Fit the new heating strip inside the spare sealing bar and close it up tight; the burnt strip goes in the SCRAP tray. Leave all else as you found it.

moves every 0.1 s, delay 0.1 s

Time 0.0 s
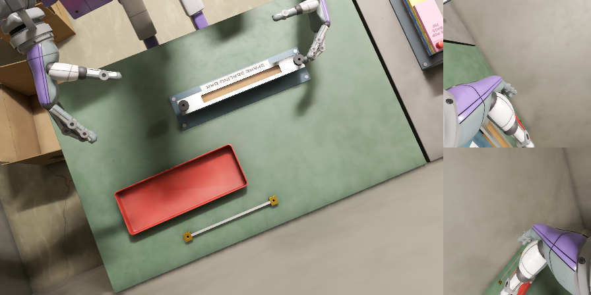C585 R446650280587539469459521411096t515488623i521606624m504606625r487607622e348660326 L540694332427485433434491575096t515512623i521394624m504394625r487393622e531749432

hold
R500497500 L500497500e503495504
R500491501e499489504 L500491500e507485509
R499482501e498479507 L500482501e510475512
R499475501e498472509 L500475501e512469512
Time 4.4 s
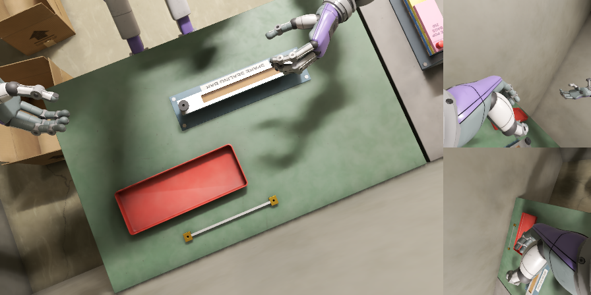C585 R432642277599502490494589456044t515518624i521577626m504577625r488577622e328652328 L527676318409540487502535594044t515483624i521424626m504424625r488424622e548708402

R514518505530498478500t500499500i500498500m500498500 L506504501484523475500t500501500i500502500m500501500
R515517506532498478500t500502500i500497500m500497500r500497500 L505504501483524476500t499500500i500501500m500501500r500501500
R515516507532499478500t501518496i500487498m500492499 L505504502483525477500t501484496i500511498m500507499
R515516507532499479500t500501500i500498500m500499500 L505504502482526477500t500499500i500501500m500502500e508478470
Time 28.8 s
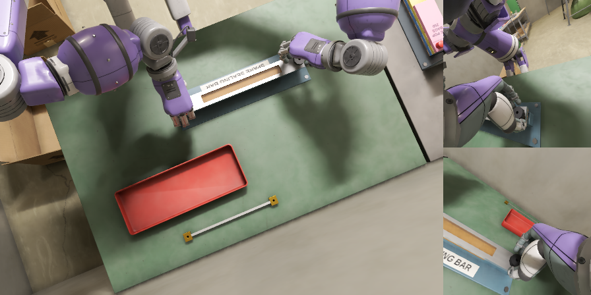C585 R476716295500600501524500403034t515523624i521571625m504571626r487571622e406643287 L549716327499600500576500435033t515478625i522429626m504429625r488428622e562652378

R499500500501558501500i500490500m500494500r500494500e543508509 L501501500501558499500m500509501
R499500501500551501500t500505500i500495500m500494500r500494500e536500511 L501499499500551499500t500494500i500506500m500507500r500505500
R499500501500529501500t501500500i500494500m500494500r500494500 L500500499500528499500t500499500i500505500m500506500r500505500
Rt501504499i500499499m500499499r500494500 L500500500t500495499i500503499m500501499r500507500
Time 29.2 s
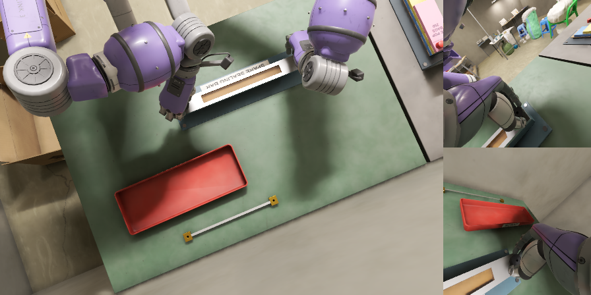C585 R475716295500600500442500419024t515526625i521564626m504565626r487565622e424645290 L549715327500600500501500400023t516473625i521436626m504435626r488434622e558649370

Rt501510497i500495498m500498498 L500500500500501500500t500490497i500505498m500502498
Rt501515496i499494498m500498498 L500500500t500485496i500506498m500503498r500504500
R500500500t500511497i499495498 Lt500489497i500505499m500503499
R500500500500491500500 L500499501500491500500t499489497i499506498m500504499r500502500
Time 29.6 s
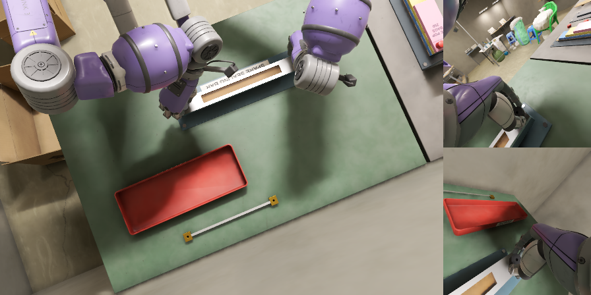C585 R475716295500600500439500421021t515528624i521564625m504564625r488560622e425645291 L549716326500600500498500400020t516472624i521437625m504436625r488440622e558649369

R500500500500470500500t500509498e484488497 L499500501500470500500t500488497
R500500500500451500500i500494499 L499500502500451500500t500486496i499507498m501505498
R500500500500443500500t500511497m500497499 L498500501500443500500t501484495i500507498e508506519
R500499501500441500500t500513496i500493498e452491493 L498500501500442500500
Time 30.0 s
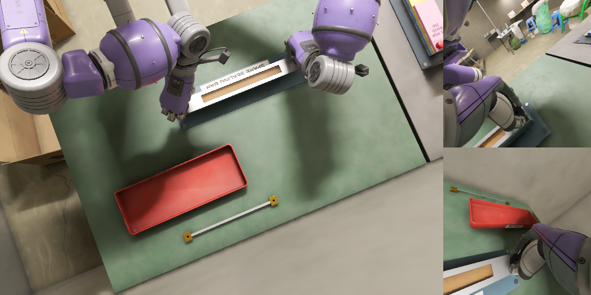C585 R475716295500600500482500402021t515528624i521563625m504564625r488560622e415641289 L549716327500600500544500410020t515472624i521438625m504436625r488442622e560652374

R500500501500440500500t500515496i500492498m500497499e446492495 L498499500500441500500i500507498
R500500501500441499500 L499499500500442500500
R499499501500441499500e445498502 L499500500499442500500t501486496
R499500500500443499500 L499500499499444500500t501490498i499505499m500504499
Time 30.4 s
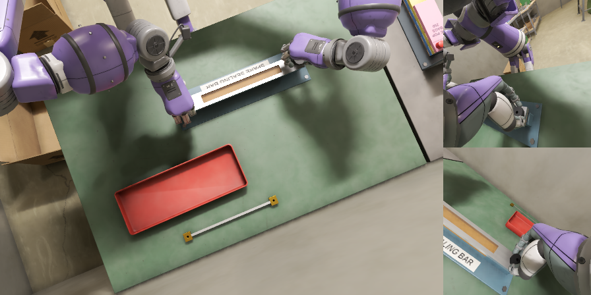C585 R475716296499600500561500421020t515528624i521563625m504564625r488560622e393639287 L549716327501600500596500473020t515471624i521438625m504435625r488442622e564654389

R499500500501451500500 L499499499500452501500
R499500500501459500500e487482508 L500499499500460501500t501488497i499506498m500505498e501502537
R500500500501462500500 L500500498500463500500t501489497
R500500499500467499500 L500500499499467500500
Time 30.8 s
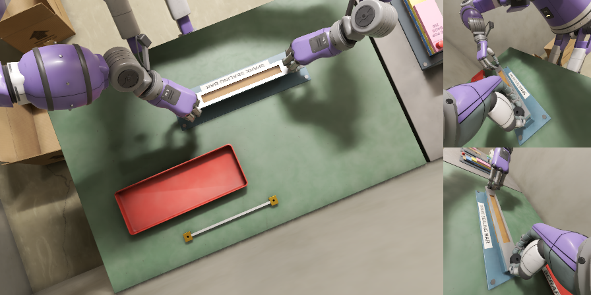C585 R475716296499600500597501477020t515529624i521563625m504565625r488560622e386632290 L548715327500600501592500538020t516471624i521437625m504435625r488442622e565655406

R501500498500473499500e496507498 L500500499499472500500t500487497i500507498
R501500499500474499500e489529492 L501500499500474500500t500486496i500508498
R501500499500473500500e488541490 L501499498500474500500t500489497i500506498m500504499
R500500499500468500500e494550489 L501500499500469500500
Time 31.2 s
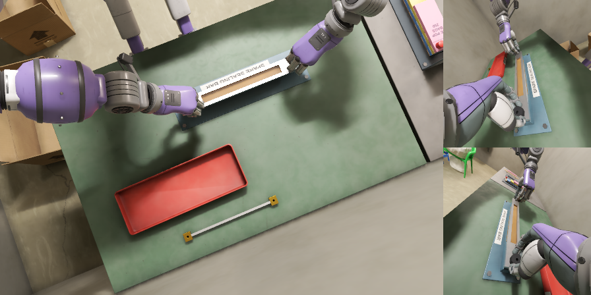C585 R475715296500600500599500516020t515528624i521563625m504564625r488560622e383640288 L548715327500600500569500572020t516471624i522437625m504435625r488442622e564658415

R500500500500461500500e503553491 L501500499500462499500t500487497i499507498m500505499
R500500499501455500500 L501500499500456500500t501486496i499508498m500506498e495504520
R500500499501455500500 L501501499500455500500t500485496
R500500500500454500500 L502500499500455500500
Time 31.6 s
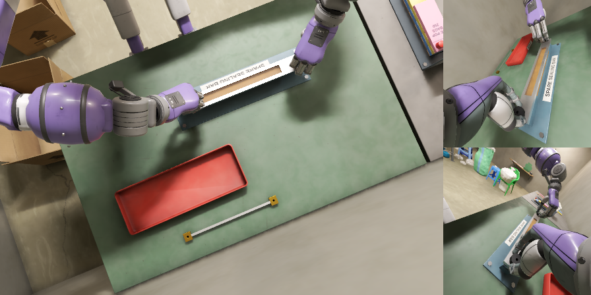C585 R474716296500600500575500566020t516528624i521563625m504564625r488560622e388657285 L548716326500600500522500598020t516471624i522437625m504436625r488442622e562660423

R500500500500453500500 L502500499500453500500i499509497
R500500499500452500500e544505499 L502500499500452500500
R501500499500450501500t499514496 L503500499499449500500
R501500500499446501500e551495505 L503500499500446500500
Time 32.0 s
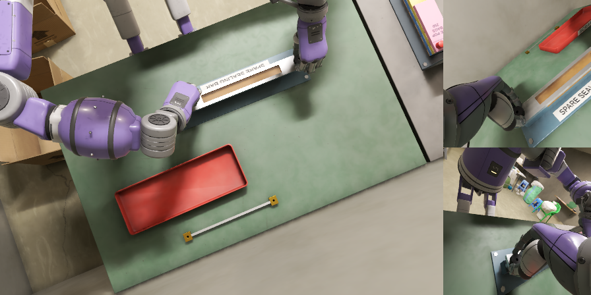C585 R474715296501600501518499598020t515529624i521563625m504564625r488560622e405660285 L548715326500600501457499590019t516471624i521437625m504435625r488442622e563658418

R500500500499443501500t499510497i500494498m501498499 L503500499500443500500t500490497i499506498m500504498e505481443
R501499499499441501500t500503500i500498500m500499500 L503500500500442499500t500497500i500502500m500501500
R501499500499452501500t500499500i500501500m500501500r500501500e535489510 L503499501500452499500t500500499i500499500m500499500r500499500
R500500501499491501500t500499500i500501500m500501500r500502500e508486503 L501500501500492499500t500500499i500498500m500498500r500498500
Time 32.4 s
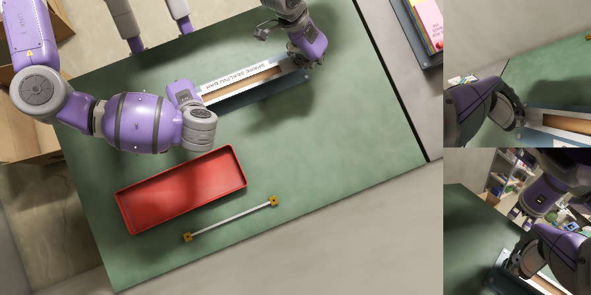C585 R474715295501600500451500587021t515528624i521564625m504565625r488560622e419659287 L549715326499600500409499542021t516473625i521438625m504436625r488442622e565653400

R500500501499533501500t499498500i500502500m500503500r500503500 L500500501501533500500t500500499i500497500m500497500r500497500
R499500501500555501500t499498500i500502500m500503500r500503500 L499500501501555500500t501500500i500496500m500496500r500497500
R500499501500558500500t500496500i500506500m500505500r500507500 L499500501500558500500t499504500i500493500m500494500r500492500
R500500500500555500500t500496500r500509500e452502493 L499500501499556500500m500496500r500489500
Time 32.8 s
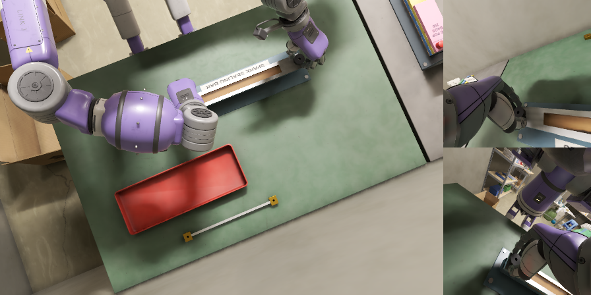C585 R474715296500600500483500599027t515525624i521566626m504567625r487563622e410657285 L549715326500600501428499569027t517475624i521434625m504432625r488439622e564657413

R500500500500551500500t500498500 L499500501500552501500t499503500r500491500
R499500500500548500500e455492500 L500500501500550501500t499500500
R500500500500547500500 L500499500499548501500
R500500500500545500500 L500499500498545501500
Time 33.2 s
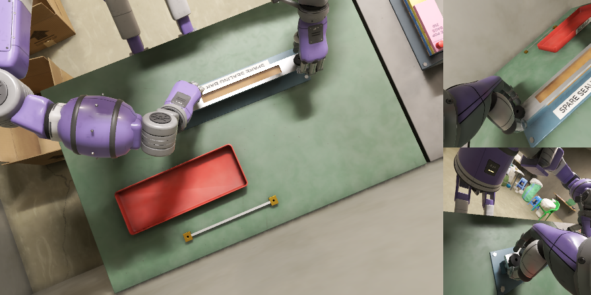C585 R475715296499600500546501589034t515522624i522571626m504571625r487571622e396656285 L548716327500600502484498599034t516478624i521429625m504429625r488429622e562660422

R500500500500544499500e470482506 L501500501499545501500e500499498
R501499500500545499500 L501499500499546500500
R501500500500542499500e488483506 L500499500499543500500e506491476
R501500500500536499500e498465508 L500499499499537501500
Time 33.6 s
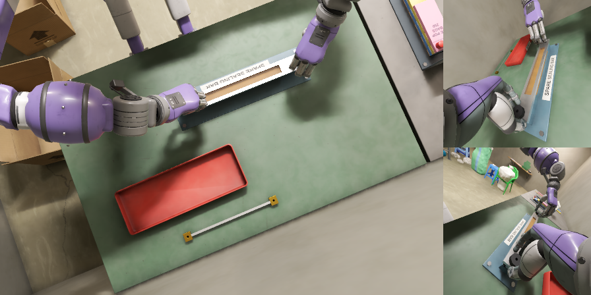C585 R475715296499600499590501544034t515522624i522571626m504571625r487572622e384648287 L548716327500600501546499589033t515477624i521429625m504429625r488428622e563659420

R500500500500532500500e504463508 L500500500500532500500e504491475
R500499501500531500500e503479505 L500501501500531500500
R501499501501532500500 L501498500500532500500
R501500499500536500500 L500501500500535500500
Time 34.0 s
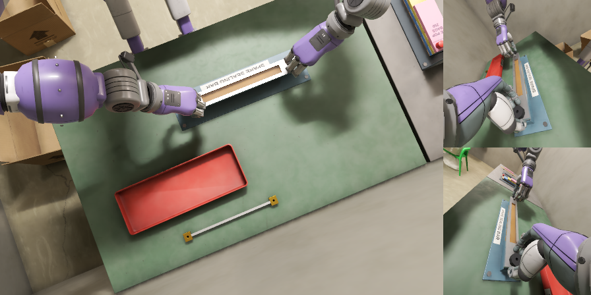C585 R475715296499600500600501492034t515522624i522571626m504571625r487572622e383638289 L548715327500600500586500552033t515477624i521429625m504429625r488428622e565655407

R501500498500538500500 L500501500500537500500
R502499499499543499500e517509494 L501501500500542499500
R501500499500551499500e534504495 L501500500500550499500e496493453
R501500499500557499500 L501500500500556499500
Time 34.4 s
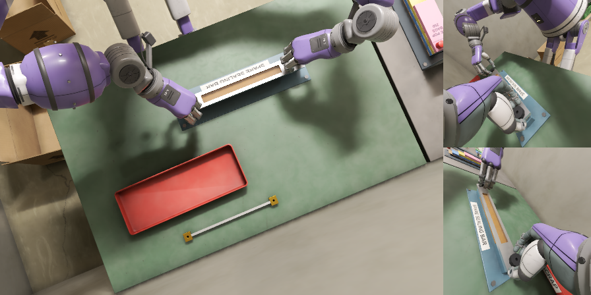C585 R475715296499600500580501440034t515522624i522571626m504571625r487572622e390641287 L549715327500600500600500498033t515477624i521429625m504429625r488428622e564653391

R501500498500560500500e556503498 L501500500501559500500e491494453
R501500498499558501500 L501500500501558500500
R500500499499559501500e555506505 L501500499500559499500e490494467
R499501500500559501500t500506500i500494500m500495500r500494500 L501501499500559499500t500495500i500505500m500505500r500505500
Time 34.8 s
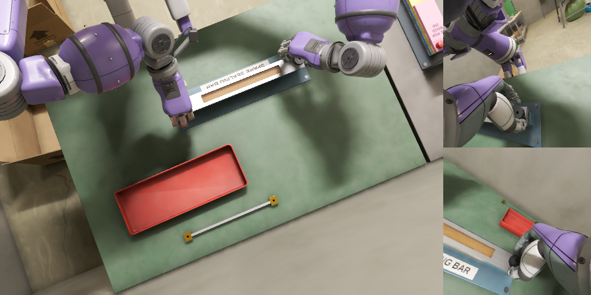C585 R475715295500600500509500400034t515522624i521571626m504571625r487572622e412643287 L549715327499600500565501424033t515477624i521429625m504429625r488428622e560651374

R499500501500559501500m500491500e542506510 L501500499500558499500i500510500e492492482
R499501501500546501500t500506500i500494500m500496500r500494500e532498510 L501500499500546499500t500495500i500507500m500505500r500505500
R500500500500524501500t500500499i500494500m500495500r500494500 L501500500500524499500t500501500i500505500m500505500r500506500
R500500500t500504499i499498499m500501500r500494500 L500500500t499500500i500501500m500502500r500506500
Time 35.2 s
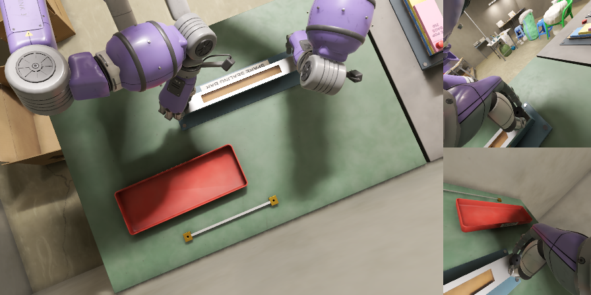C585 R475715295500600500441500419024t515526625i521565626m504565625r487566622e425644291 L549715327500600500500500400023t515474625i521437625m504434625r488434622e558649370

R500500500500501500500t501510497i499496498m500498499 Lt500494498i499503499r500506500
R500500500500500500500t501513497i499496498 L500500500500500500500t500489498i499505499m500501499
Rt501511498m500498499 L500500500t501488497i499506498
Ri500495499 Li500507498m500503498r500502500
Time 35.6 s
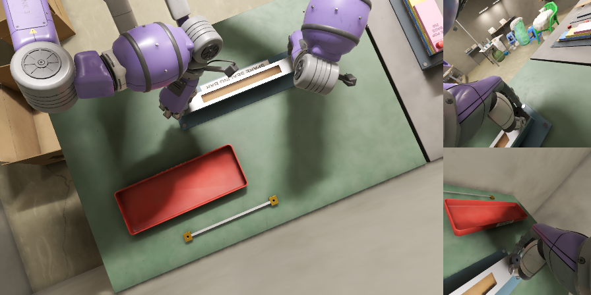C585 R475715295500600500439500420021t515528624i521563625m504564625r487560622e425644291 L549715327500600500498500400021t515473624i521438625m504435625r488440622e558649369

R500499500500488500500t501511498i500494499m500497499 L499500501500487500500t501488497i500507498m501504499
R500500500500466500500t501513497e481489496 L499500501500465500500
R500500500500449500500t501514496i500493498m500496499 L499500501500448501500t501488497
R500499501500442500500e458487493 L498500501500442500500t501486497i499508498e507506520
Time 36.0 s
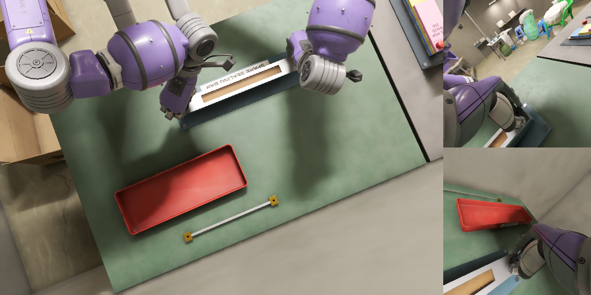C585 R475715295500600500466500406020t516528624i521563625m504564625r487560622e419641289 L549715327500600500529500404020t515472624i521438625m504436625r488442622e559651372

R500500501501441500500t500514496 L498500500500442500500t501484496i499509497m500505498
R500500501501440500500e444493495 L498500500500441500500e511503535
R499500500500440499500 L499500500499441500500
R499500501500440499500e444498502 L499500499499442500500
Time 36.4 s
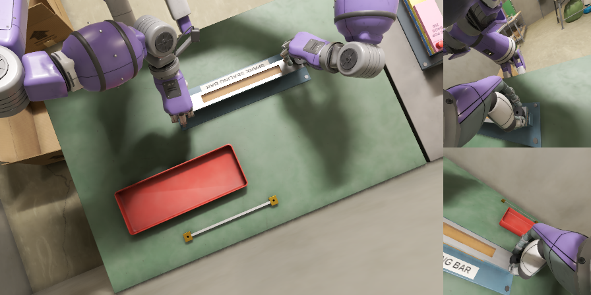C585 R475715296499600500547501412020t516528624i521563625m503564625r487560622e398638287 L549715327500600500590500457020t515472624i521438625m504436625r488442622e563653385

R499500500500444499500 L499500499500445500500
R499500500501453500500e473489507 L500500499500453501500
R499500500501459500500e491478509 L500500498499460501500
R499500500501463500500 L500500498499464500500
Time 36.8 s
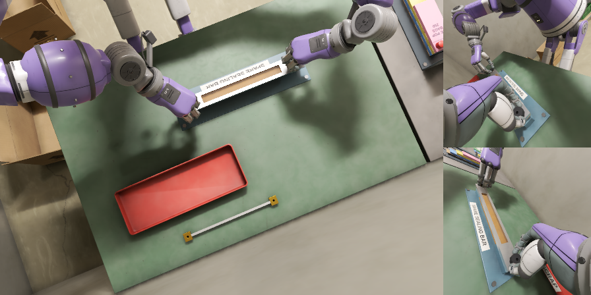C585 R475715296499600500594501466020t516529624i521564625m503564625r487560622e386634290 L548715327500600501596500528020t515472624i521438625m504436625r488442622e565655403

R500500499501469499500t498513496i499492497e502488504 L500500499500469500500
R501500499500473499500e494513496 L501500499500473500500
R501500499500474499500e488533491 L501500498500475500500
R500499499500474500500e489542490 L501500498500474500500
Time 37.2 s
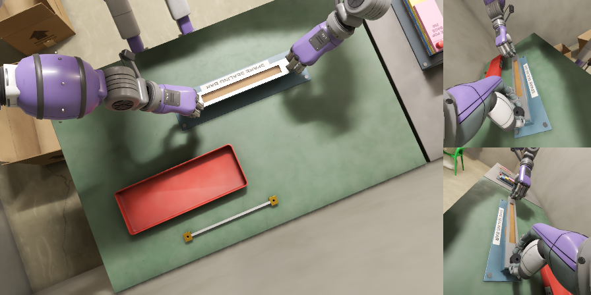C585 R475715296500600500600500508020t515529624i521563625m503564625r487560622e384636289 L548715327500600500575500566020t515471624i521438625m504436625r488442622e564657413

R500499499500468500500e494550490 L501500499500468499500
R500500499500460500500e504552491 L501501499500461499500
R500499499501456500500 L501501499500457499500
R500499499500454500500 L502501499500455500500
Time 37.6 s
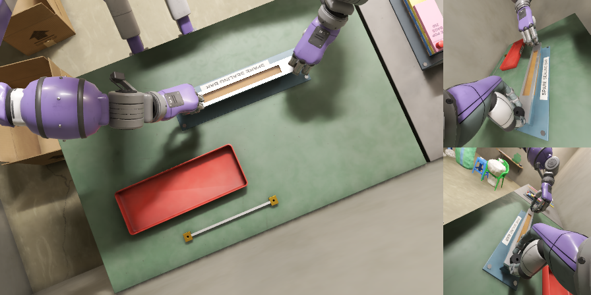C585 R474715296500600500584500554020t515529624i521563625m503564625r487560622e385655286 L548715327500600501535499594020t515471624i521438625m504435625r488442622e562659422

R501500499500455500500 L502501499500455500500
R501499499500453500500 L502501499500453500500
R501499499500451500500e544506499 L503500499500451500500
R501499499500449500500 L503500499500450500500
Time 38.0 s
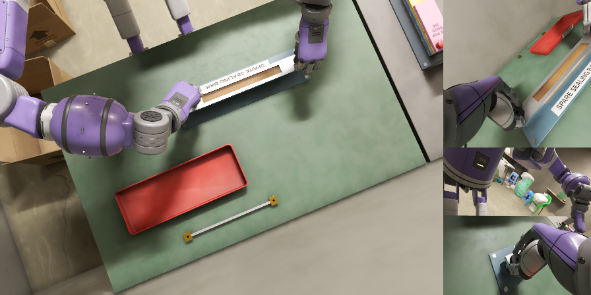C585 R474715296500600500534500594020t515529624i521563625m503564625r487560622e400660285 L548715326500600501472499596020t515471624i521438625m504435625r488442622e563659420

R501499499499445501500i500493499m501495498e551495505 L503500500500445500500e508485455
R501499499499442501500t499509498i500495499m501497499e550491509 L503500500500442499500t501491498i500507498m500503499
R501499500499442501500t500502500i500499500m500499500 L503500500500441499500t500498500i500501500m500501500
R501499500499454501500t500499500i500501499m499501500r500501500e533487510 L502500501500454499500t499500500i500499500m500499500r500499500
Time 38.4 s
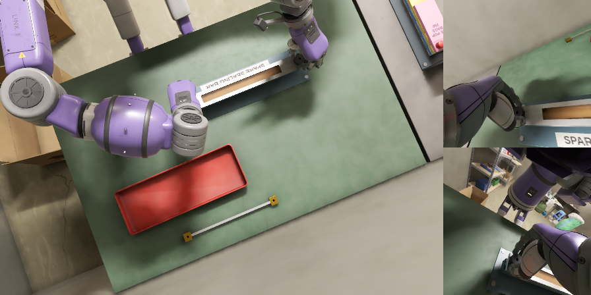C585 R474715295501600501459500591021t515528624i521564625m504564625r487560622e419658287 L548715326500600500413500550020t516472625i521438625m504436625r488442622e565652399

R501500501499495501500t500499500i500502500m499502500r500502500e507487502 L501500501500495500500t499501500i500498500m500498500r500498500
R500499501499534501500t499499500i500502500m500503500r500503500 L500501501500535500500t500501499i500497500m500497500r500497500
R499500501500554501500t499498500i500502500m500503500r500503500 L499501501500554500500t500501499i500497500m500496500r500497500
R500499501500556500500t500496500i500503500m500504500r500504500 L498499501500557500500t499503499i500493500m500495500r500492500
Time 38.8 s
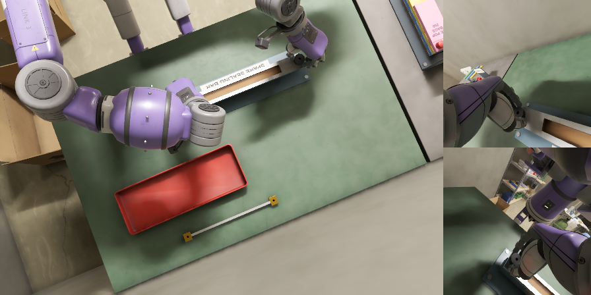C585 R474715296500600500463500593025t515526624i521566625m503567625r487562622e415656286 L549715326500600500415500553026t516475625i521435625m504433625r488440622e565655407

R500500500500554500500t500497499i500502500e451499494 L499499501500556500500r500489500
R500500500500550500500 L499499501499552500500
R500500500500548500500i500501500m500501500r500506500 L500500501499549501500
R500500500500546500500t500500501i500502500m501501500r500506500e458491502 L500500500499547501500t500500501
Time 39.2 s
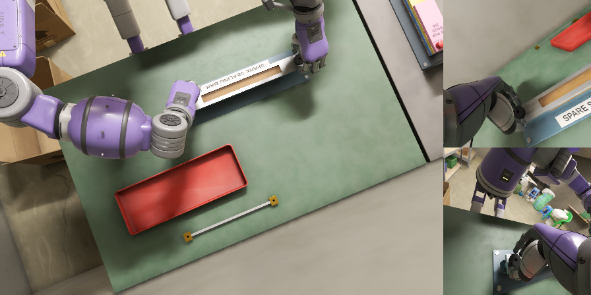C585 R475715296500600500528500596031t515523624i521568625m503570625r487566622e401656285 L548715326500600502466499594033t515478624i521429625m504429625r488430622e563659421

R500500500500544499500t500500501 L500499500499545501500
R501500500500544499500i500502500e469481506 L501499500499544500500t500499500e501499498
R501500500500546500500 L501499500499546500500
R501500500500541500500 L500499500499542501500e506491478
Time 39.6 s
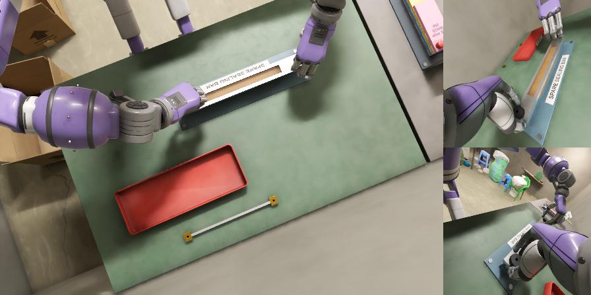C585 R475715296500600500585501552033t515522625i521570625m504571625r487572622e384648287 L548715327501600501537499593033t515478624i521429625m504429625r488428622e563659420

R501500500500535499500 L500499499499536501500
R501499500500530499500 L500500500499530500500
R500500501501530500500e502482505 L500501501500530500500e503492475
R500500502501532500500e498504500 L500500501500532500500
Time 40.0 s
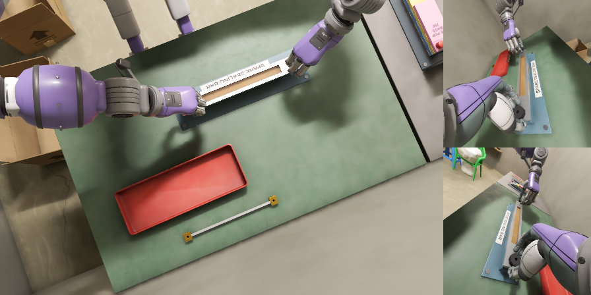C585 R475715296500600500600500506034t515522625i521571625m504571625r487572622e383636289 L548715327500600500577500563033t515477624i521429625m504429625r488428622e564656410

R500501500500535500500e493528494 L501499500500535500500
R502499498499538500500e501531492 L500500500500537500500
R502499497500544500500 L501501500500543499500
R502499498500552499500 L501501500500551499500
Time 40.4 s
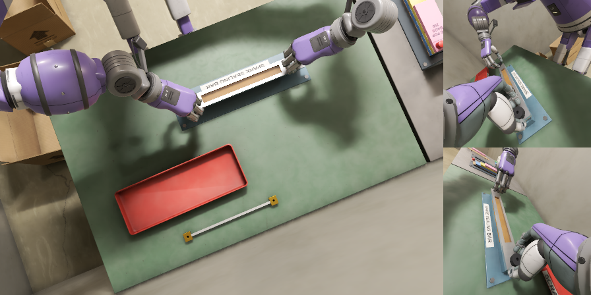C585 R475715296499600500590501457034t515522625i521571625m504571625r487572622e384646287 L548715327500600500598500518033t515477624i521429625m504429625r488428622e565653396

R501499499499556499500 L501500499500556500500e493493450
R501500499499557500500t500502500m500499500r500498500 L501500499501557500500i500501500m500501500r500502500
R500500499500559501500t500506500i500495500m500495500r500494500e560503501 L501500500500558499500t500494500i500507500m500506500r500506500e490494459
R500501499500558501500i500490500e557501505 L501501500500557499500t500495500i500505500m500504500
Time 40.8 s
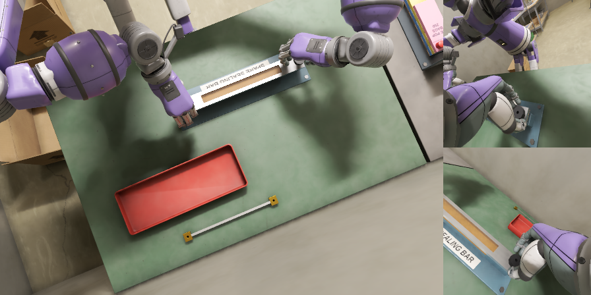C585 R475715295501600500532500405032t515523625i521571625m504570625r487571622e404648285 L549715327499600500582501442032t515477624i521430625m504430625r488429622e562651378

R500500500499541501500t500502500m500495500r500494500 L501500500500541499500t500495499i499503499m500501499r500505500
R500500500499519501500t501500500i500496500m500495500r500495500 L501500500501519499500t501490498i499504499m500502499r500504500
R499501500t501503499i500501500m500499500r500494500e505497501 L500501500t501485496i499506498m500503499
Rt501508498i500499499m500500499 L499500500500500500500
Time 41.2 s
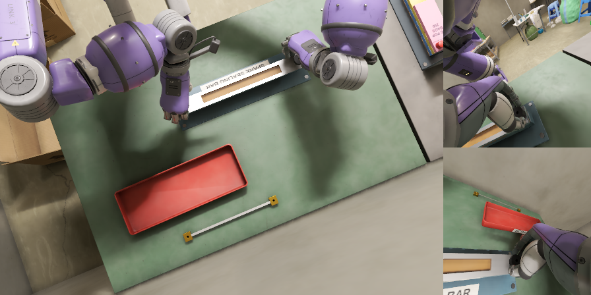C585 R475715295500600500485500401024t514525625i521563625m504564625r487563622e414648287 L549715327500600500546500411022t516472624i521436625m504433624r488436622e560650372

Rt501510498i500497499 Li500506498m500503499r500502500
R500500500500499500500m500499499 L499500501500499500500t500487496
R500500500501484500500 L499500501500483500500
R500501500501462500500t501509498i499496499m500498500 L498500501500461500500e507502519
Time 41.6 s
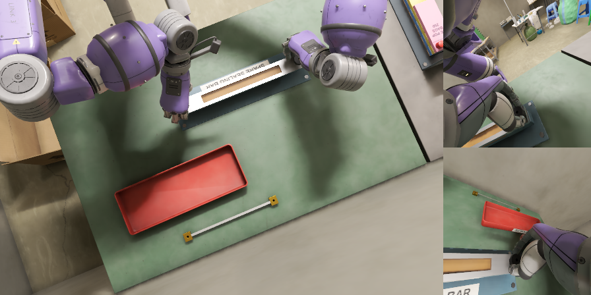C585 R475715295500600500486500401022t515527624i521563625m504565625r487560622e414648287 L549715327500600500546500411020t516471624i521436624m504435624r488438622e560651372

R500500501500446500500t501510498i499495499 L498500501499446500500
R499500501500441500500t499512497i499494498m500498499e443495499 L498500501500441500500e511503540
R498500501500442500500t499513496i500493498m500497499 L498500500500442500500
R498500500500442500500t499514496i500492498e450495506 L498500499500442500500
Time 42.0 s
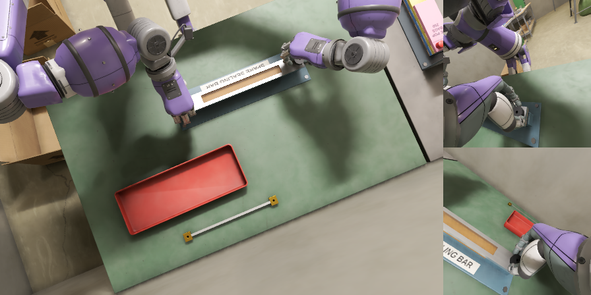C585 R476715296499600501549501413020t517528624i521563625m504564625r487560622e398646286 L549715327500600500591500458020t515471623i521437624m504435624r488438622e563652383

R498500500500447499500t499514496e461492507 L498500499499446501500
R499500500501456499500t498514496e480485507 L499499499499456501500
R499501499501461499500i499491497 L499500498500462501500
R499500499500463499500m500496498 L499500498500464500500
